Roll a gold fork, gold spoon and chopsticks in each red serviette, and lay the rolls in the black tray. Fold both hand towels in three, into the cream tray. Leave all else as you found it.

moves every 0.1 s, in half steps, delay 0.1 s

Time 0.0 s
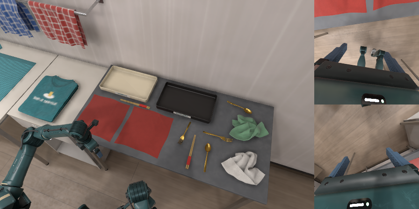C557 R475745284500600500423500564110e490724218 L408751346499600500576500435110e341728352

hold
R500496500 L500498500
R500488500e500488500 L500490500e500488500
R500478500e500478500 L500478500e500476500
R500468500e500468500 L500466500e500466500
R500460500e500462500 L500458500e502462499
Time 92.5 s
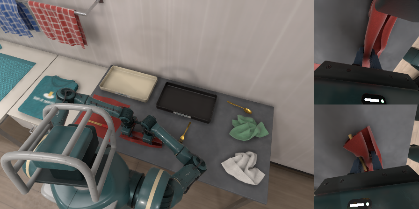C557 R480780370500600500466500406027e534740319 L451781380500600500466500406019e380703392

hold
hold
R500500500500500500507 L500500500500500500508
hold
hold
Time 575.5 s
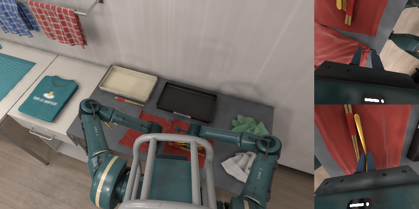C557 R536771362505599513521486597005e597690322 L488770352500600500473500404028e418688365

hold
hold
R502508499
R504516499
R506520500
R506520500
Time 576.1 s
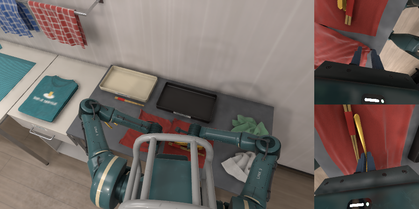C557 R537774362505599513521486597005e597692322 L488770352500600500473500404028e419688365

R504520499
R504516499
R502508499
hold
R500500500
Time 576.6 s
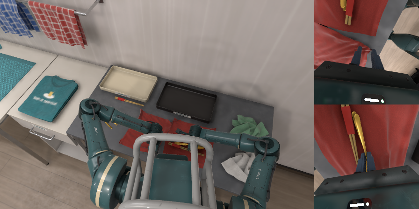C557 R537777361505599513521486597005e597694322 L488770352500600500473500404028e419688365

hold
R500500500500500500514
R500500500500500500504
R500500500500500500504
hold
hold
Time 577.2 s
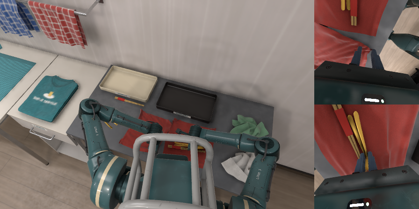C557 R537777362505599513521486597014e597694322 L488770352500600500473500404028e418688365

hold
R500498500
R500488500
R500474500
R500466500
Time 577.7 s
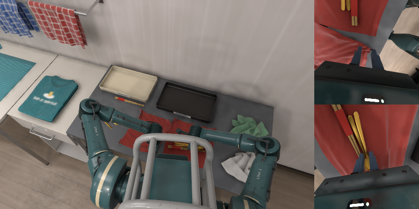C557 R537775361505599513521486597015e597693322 L488770352500600500473500404028e418688365

R500466500
R500478500
Re499486503
Le503494501
hold
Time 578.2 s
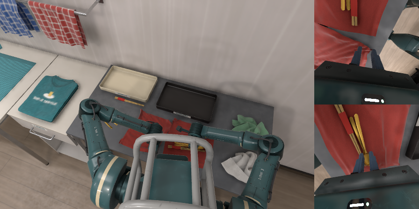C557 R538770361505599513521486597015e598689322 L488770352500600500473500404028e418688365

hold
hold
hold
R508502477496502501503 L516504496
R518506452493504503506 L532508489
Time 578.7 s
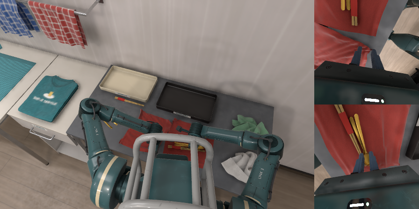C557 R538770360505599512521487597018e599688321 L489770352500600500473500404028e420688365

R527510438491504504500 L544512485
R529510431489504504503 L546512486
R527510427489506504500 L546512486
R526510430491506504504 L545512484
R523510439491504504500 L540512487
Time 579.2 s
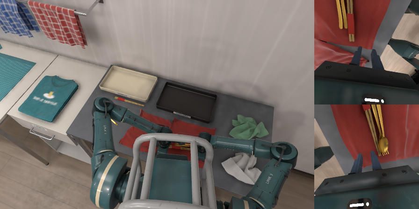C557 R546772341501600503526496596028e610689313 L502773348500600500473500404028e434692369

R518508454493504503500 L531510490
R509504475 L516504496
hold
L500500500
hold
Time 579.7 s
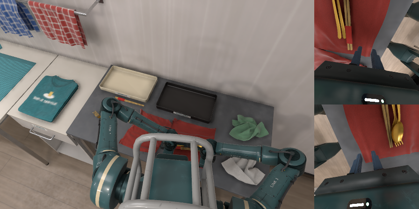C557 R548773335500600500528500596028e613690309 L506775346500600500473500404028e439693370

R500502500 L500502500
R499508498 L499508498
R499516496 L499516496
R499522496 L498520494
R500522496 L498522494
R500520496 L499520498
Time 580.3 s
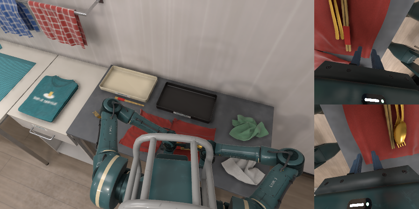C557 R548776335500600500528500596028e613692309 L506777346500600500473500404028e439695370

R499518498 L500516500
R498514501 L500512500
R501510502 L500510500
Le503496501
R500504500500500500497 L500504500500500500497
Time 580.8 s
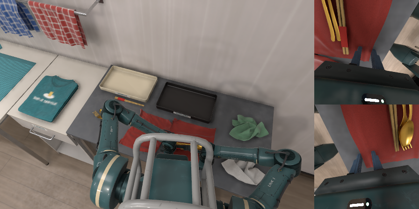C557 R548780334500600500528500596028e612695310 L505781345500600500473500404028e440697370

hold
R503504501500500500493 L501504502500500500492
R504504505 L500504504
R505504507500500500493 L500504506500500500492
R503504507 L501504508
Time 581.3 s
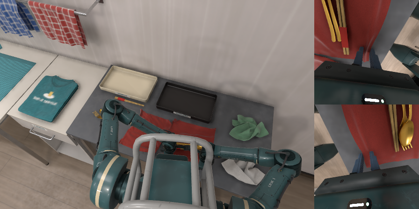C557 R548781334500600500528500596019e612695310 L506781345500600500472500404020e440697370

R503504507499500498496 L502502510500500500496
R503504507 L502502510
R505504507500500500497 L501504508500500500497
R505504507 L503502507
R505504507500500500497 L502502506501500502497
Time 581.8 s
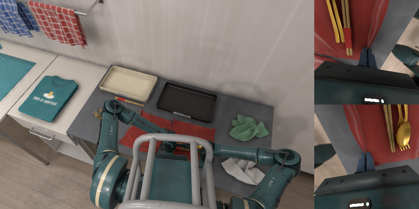C557 R548780336500600500527500596002e612695310 L506781347501600500472500404002e440696370

L500504506
R503504503
hold
hold
hold
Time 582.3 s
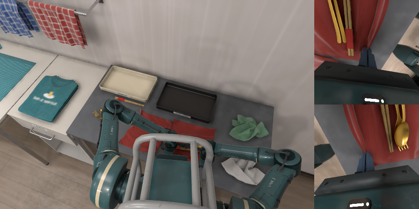C557 R549780337500600500527500596002e612694310 L507781348500600500472500404002e441696370

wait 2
R501498504498500501500 L500496504498500501500
R503490507496500501500 L501490508496500501500
R504484509496500501500 L504484509496500501500
R504480509494500502500 L503480507494500500500
R502480510494502500500 L502480510494500500500
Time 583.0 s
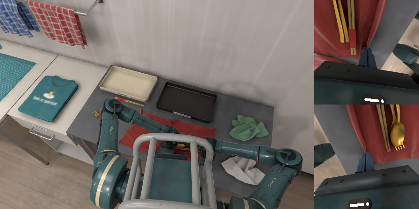C557 R549778339499600497527503596002e612694310 L507779350499600497472497404002e440695370

R503480512494500500500 L502482510494500502500
R503482512494500502500 L504482511494500502500
R503482512494500502500 L504482511494500502500
R503484512494500502500 L503484512493500503500
R503484512493500503500 L503484512493500503500
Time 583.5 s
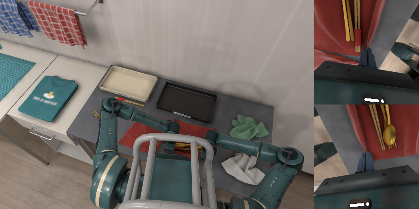C557 R550773342497600492527509596002e612691310 L508774353497600492472491404002e439693370

R503486514493500503500 L503484514494500502500
R504486516493500503500 L503486514494500502500
R504488516493500503500 L503488514493500503500
R505488517493500503500 L504488516493500503500
R505490517492500501500 L505490517493500503500
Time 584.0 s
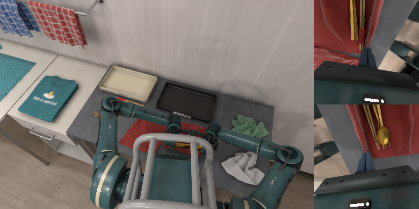C557 R551769346494599484527517595002e611690311 L509770357495599484473483405002e440691370

R505492517492500501500 L505492517491500504500
R505492519491500504500 L505492517489500504500e513498501
R506494521489500504500 L505492519491500504500e513496501
R504494522489500504500 L504494522491500504500e513498501
R505496524489500504500 L505496524488500503500
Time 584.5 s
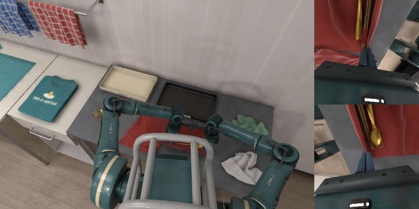C557 R552767352491596475526527593002e608691314 L510768362491597475473474407002e443691371

R508498525489500504500 L505496524487500505500
R507498523488500503500e479502517 L507498523487500505500
R506502521488500503500e474504521 L506502521489500504500
R504504522489500504500 L504504520489500504500
R504508520487500505500 L505508519489500504500
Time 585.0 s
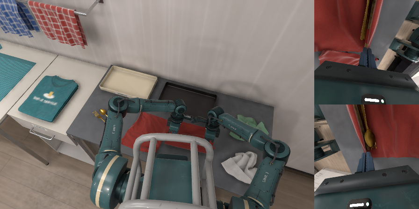C557 R554766357488593465525537589002e603692318 L511767368488593465474463411002e447693371

R505512519489500504500 L505512519488500503500
R505514519489500504500 L505514519488500503500
R505514517490500502500 L504514516489500504500
R504516516492500501500 L504516516493500503500
R506516515493500503500 L504516516493500503500
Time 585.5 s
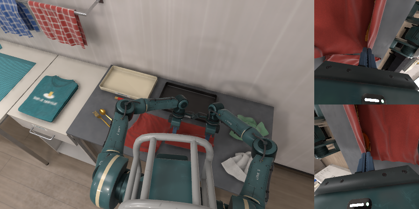C557 R555770363485588455524547585002e596697322 L512771373484588455476453415002e454698370

R503518514493500503500 L503518514493500503500
R503520514494500502500 L503520512494500502500
R504518509496500501500 L502520510496500501500
R502518506496500501500 L502518506
R501516502 L501516502498500501500
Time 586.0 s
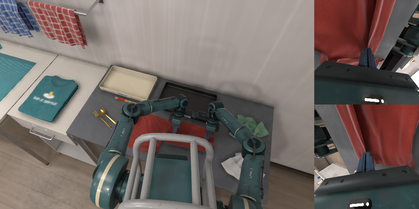C557 R556775366483585450522553582002e588703325 L513776376483585450477447418002e461702369

R500516500 L500516500
R499514498 L499512498
R499510498 L499510498
R499506498
hold
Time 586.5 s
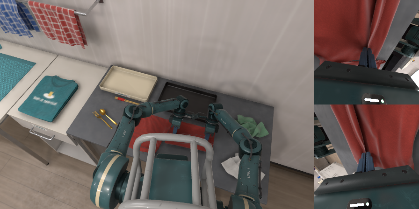C557 R556778366483585450522553582002e586705326 L513779376483585450477447418002e462705368

R500500500
hold
R500500500500500500514 L500500500500500500514
R500500500500500500507 L500500500500500500507
hold
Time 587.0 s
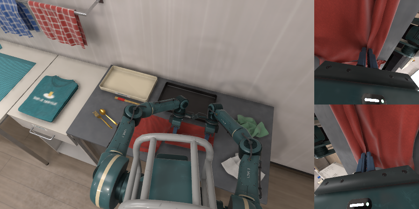C557 R556778366483585450522553582008e586705326 L513779376483585450477447418007e462705368

R500500500500500500497
hold
R500500500500500500508
hold
hold
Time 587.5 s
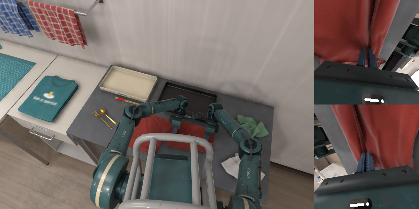C557 R556778366483585450522553582006e586705326 L513779376483585450477447418007e462705368

R500500500500500500506 L500500500500500500505
hold
hold
hold
hold
R501498502502500499500 L501498502502500499500
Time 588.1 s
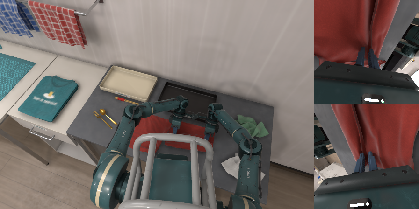C557 R556778366483585450522553582012e586705326 L513779376483585450477447418012e462705368

R502496506502500499503 L502496506
R504494509504500499500 L504494509504500499503
R503492514506500498500 L505492513506500498500
R507488517507500497500 L505490517508500499500
R507486519509500496504 L505488519510500498504
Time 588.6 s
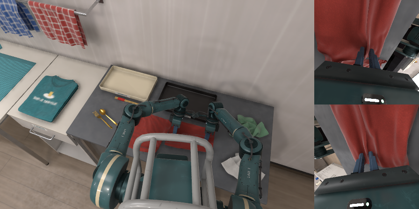C557 R557777368484587453523550584015e586704326 L514778378484587453476450417015e462704368

R508484520513500495500 L507484519513500495500
R507480523515500494504 L508480520515500494504e485472506
R508476527519500495500 L510474524519500493500
R511474528525500492503 L509474529524500490500
R512478532526500490500 L511478532527500492500
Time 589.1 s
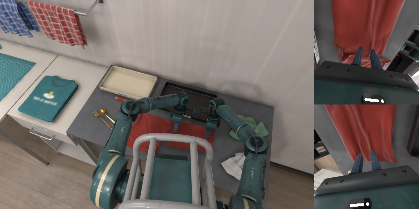C557 R559771375489594469526533591026e591697325 L516772385489594469474467409023e458697370

R512484532526500490500 L513484534527500492504
R513494534527500492500 L518494540528500489500
R514502535529500491500 L524500544528500489500
R512506532526500490500 L525506542527500492500
R513506527522500491503 L524506538523498493500e513490499
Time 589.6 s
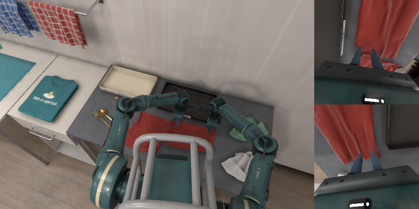C557 R562769384497600491527509596026e595693323 L521770395497600492472491404027e456693370

R508504516514500497500 L515504522513500495500
hold
hold
hold
hold
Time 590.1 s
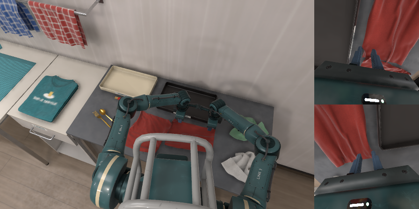C557 R563770386499600500528500596029e596692323 L523771399500600500472500404027e458692370

hold
R500508500 L501508497
R497518499 L500520496
R497526499 L502526495
R497528499 L502528495
R497528499 L502528495
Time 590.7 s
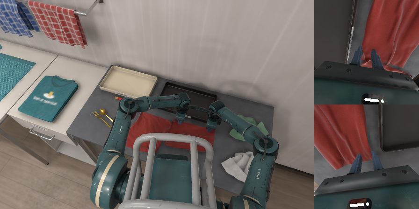C557 R563775386500600500528500596029e595695323 L524776398500600500472500404027e459695370

R497526499 L501524497
R499522498 L499522498
R500518500 L500520500
R501514502 L500514500
R500510500 L500510500
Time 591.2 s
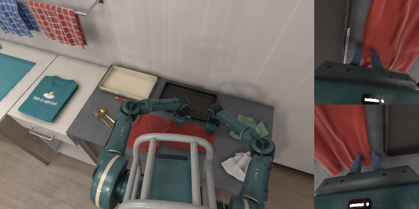C557 R563780386499600500528501596029e594698323 L524781397500600500472500404027e459698369

R500506500499500498497 L500506500
L500502500500500500497
R501504497500500500497 L500502500
R500504496500500500493 L499502498500498500494
R500504494
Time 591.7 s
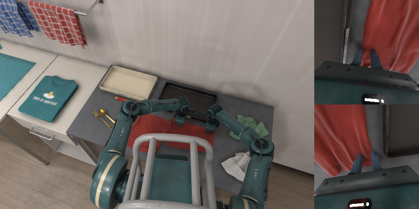C557 R563781386500600500528500596021e594698323 L524782397500600500472500404020e460699369

R498504494500500500493 L499502496500500500493
R498504494 L498502494
R499504492500500500495 L497502493500500500496
R499504492 L497502493
R499504492498500501497 L497502493500500500497
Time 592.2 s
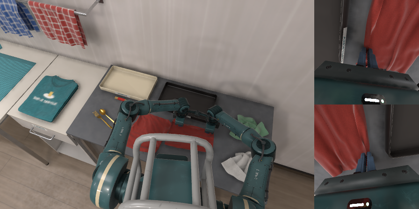C557 R562781384500600501528499596005e595698322 L523782395500600500473500404007e458698370

R497504493 L498502494
R497504493 L499502496498500501497
L499502496
R500504496499500498497 L499502496500500500500
hold
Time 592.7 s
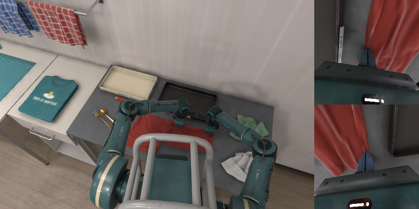C557 R562781383500600500528500596002e596698322 L523782394500600500472500404002e458698370

hold
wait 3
R499498496 L499496498
R498490494 L498486494
R499480492e506480500 L497478493
R499476492 L497476493
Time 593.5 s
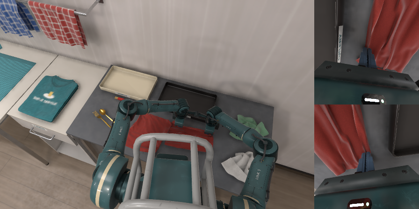C557 R561779382500600500528500596002e596697322 L522780393500600500472500404002e457697370

R497476493 L496474491
R496478491 L496474489e495478504
R496478491 L496474489
R496478491 L497476488
R496480491 L496478489
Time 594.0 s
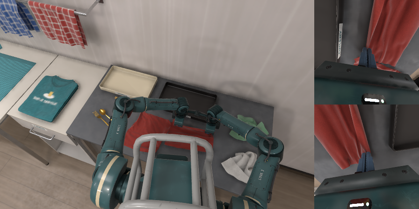C557 R561772380501600500528500596002e599691321 L522772390500600500472500404002e453691371

R496482491 L495478487
R496482491502500499500 L497476486502500499500
R498482490504500499500 L497476486504500499500
R498484490504500500500 L496478484504500499500
R497484488504500500500 L496478484504500499500
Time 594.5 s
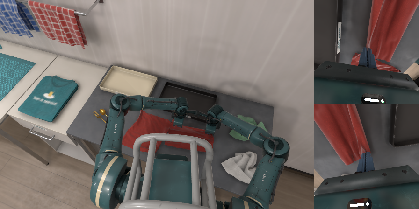C557 R560768377501600502528498596002e602688319 L520767387501600502472502404002e450688371

R497484486506500498500 L495480483506500498500
R497486486506500498500 L495482481506500498500
R497488486506500498500 L495484481506500500500
R497490486506500498500 L495486481506500500500
R496490484506500498500 L492488480504500499500
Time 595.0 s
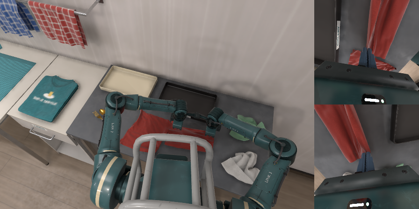C557 R559764374502600507528492596002e605685317 L519762382503600508472508404002e446684371

R495490483504500499500 L492488480504500499500e487484499
R495490481504500499500 L493488477506500498500e493482498
R496492478506500498500 L494490474506500500500
R495494476506500498500 L492492473506500500500
R493494477506500498500 L490492474506500498500
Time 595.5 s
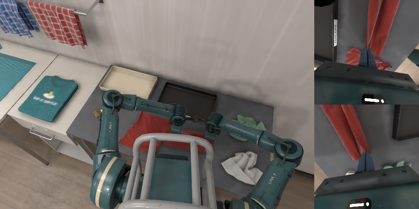C557 R558761368504599512527487595002e608682314 L518758376504599513473513405002e444680370

R493496477506500498500 L490494474504500499500
R493496477506500498500 L492496473504500499500
R493498477504500499500 L493500472506500498500
R494502479504500499500 L492502473506500498500
R496504478506500498500e504492494 L492504475506500500500
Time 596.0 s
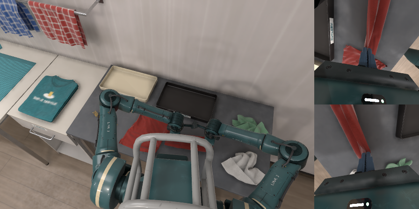C557 R556760362505598517527482595002e610680312 L515757368507598518473519406002e441679370

R496504478506500498500 L492506475506500500500
R496504478505500496500 L492508475504500499500
R494506479503500497500 L492508475504500499500
R495506481504500499500 L490510476e504498500
R495508481 L491510478
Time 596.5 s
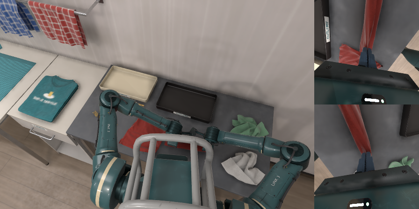C557 R554762356508597522526476594002e611679310 L513759361508597522473523407002e442679370

R495508483 L494510479502500499500
R496510484 L492512480
R497510486 L492514480
R497512486 L493514481
R497514488 L493514481
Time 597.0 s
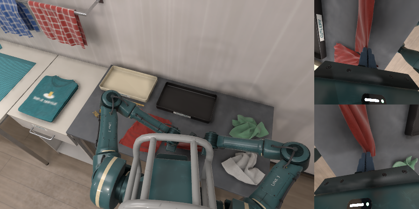C557 R553764352507597523526476593002e612680310 L512762355508597523473524407002e442681370

R496514489 L493516483
R496514489 L494518485
R496514489 L494518485
R496516491 L494518485
R499516492 L495520487499500503500
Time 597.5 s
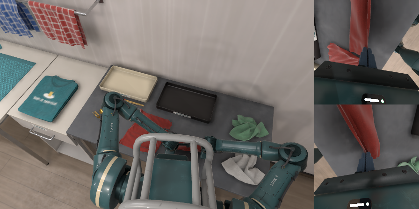C557 R552768348507597523526476593002e611683311 L510767351508597523473524407002e444685371

R499518492 L494522490
R499518492497500499500 L494522490498500501500
R500520494 L496524491
R500520496498500501500 L495526493498500501500
R501522497 L496528495
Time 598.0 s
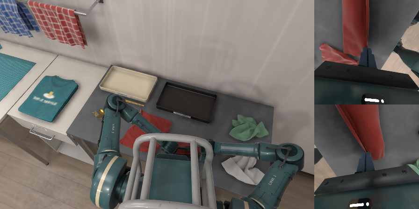C557 R551773346507597521526478594002e611686312 L509774348508597521473523406002e445689371

R501524497498502501500 L496528495496500501500e506510500
R500524500 L497528497
R502520499497500499500 L497524499
R503512501 L497514499
R503504501
